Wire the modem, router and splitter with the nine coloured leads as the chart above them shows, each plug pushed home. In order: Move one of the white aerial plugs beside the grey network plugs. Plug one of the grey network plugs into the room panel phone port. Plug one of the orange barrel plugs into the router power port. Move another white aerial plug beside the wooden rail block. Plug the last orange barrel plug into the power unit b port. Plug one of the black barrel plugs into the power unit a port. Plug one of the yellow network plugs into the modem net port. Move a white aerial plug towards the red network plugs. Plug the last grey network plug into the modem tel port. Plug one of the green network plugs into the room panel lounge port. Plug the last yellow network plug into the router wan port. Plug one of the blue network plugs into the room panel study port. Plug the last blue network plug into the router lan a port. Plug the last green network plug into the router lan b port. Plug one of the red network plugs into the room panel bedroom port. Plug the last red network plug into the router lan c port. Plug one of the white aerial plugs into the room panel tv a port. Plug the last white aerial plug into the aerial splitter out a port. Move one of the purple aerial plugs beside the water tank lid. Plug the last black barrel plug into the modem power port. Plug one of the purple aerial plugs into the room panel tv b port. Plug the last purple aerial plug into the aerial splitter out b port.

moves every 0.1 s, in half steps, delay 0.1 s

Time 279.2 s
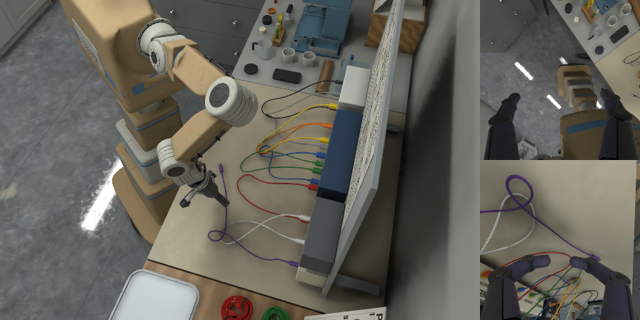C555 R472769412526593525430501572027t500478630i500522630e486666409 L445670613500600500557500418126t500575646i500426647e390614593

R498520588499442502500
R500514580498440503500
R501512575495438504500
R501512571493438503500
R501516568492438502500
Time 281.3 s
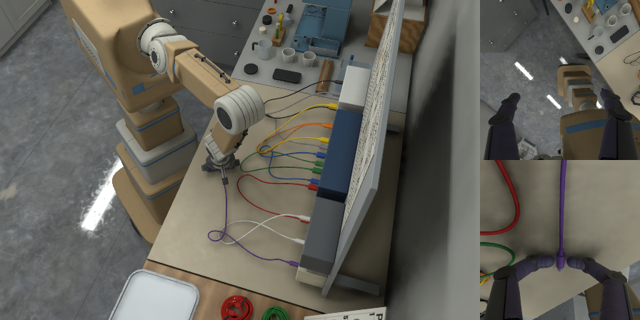C555 R472792449495595531401500484016t500484629i500517630e490674410 L445670613500600500557500418126t500575646i500426647e390613593

Rt500501501i500497501
Rt500502501i500497501
Ri500497501
Rt500501500i500497499
Rt500507496i500487493
Rt500513492i500479486
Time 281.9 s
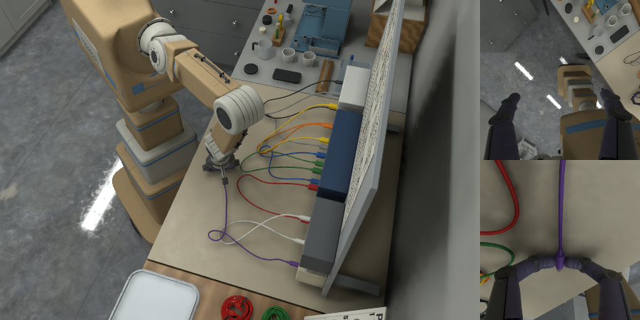C555 R472792449495595531401500484010t500486629i500513629e490674410 L445670613500600500557500418126t500575646i500426647e390613593

Rt500514492i500478485
R497498498t500515492i500477485
R498480499497504501500
R498456496499510502500t500515491
R503430483500522500500t500512493i500480488
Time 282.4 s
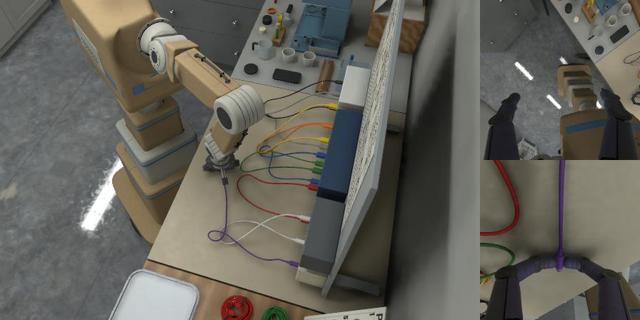C555 R472791448495595530401500485006t500488628i500511629e490672411 L445670613500600500557500418126t500575646i500426647e390614593

R512412465500534500500t500508495i500485491
R522416445498542499500t500510494i500483489
R528432431498546499500t500512493i500481487
R534442418498550499500t500514491i500478484
R536448414498552499500t500515490i500476482
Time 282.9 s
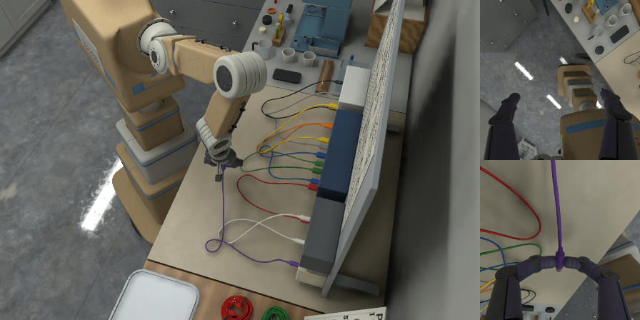C555 R477772437504596529401500515006t500488629i500511629e491652418 L445670613500600500557500418126t500575646i500426647e390613593

R535452416498550499500
R535454416497552501500t500517490i500475482
R535456416496554502500t500515491i500477484
R534460418496552502500t500515490i500476483
R536462419496554502500t500516489i500474481
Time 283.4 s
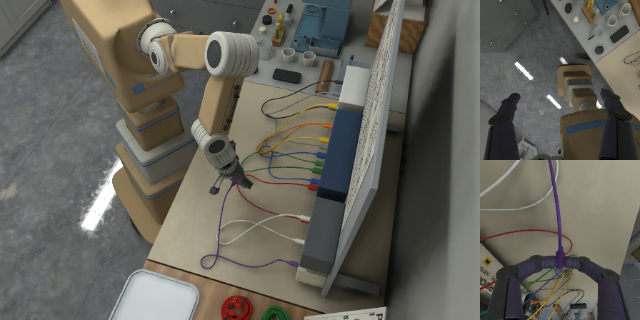C555 R487760414515596521419500559006t500489629i500511630e486642422 L445670613500600500557500418126t500575646i500426647e390613593

R536468421496556502500
R537470420496556502500e491496495
R537474420498554499500e491502488
R537476417499556497500
R537478417500556496500
